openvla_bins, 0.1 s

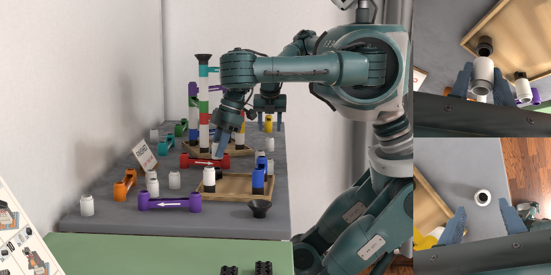R 221 -36 1976, 5 85 52, 99 2 -12, 52. L 29 41 1617, -31 95 8, 38 20 -90, 31. Base. Camera 486, -1 -98 -22

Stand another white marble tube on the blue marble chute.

129 132 133 129 128 128 120 128 128 128 128 128 128 3 128 128 128
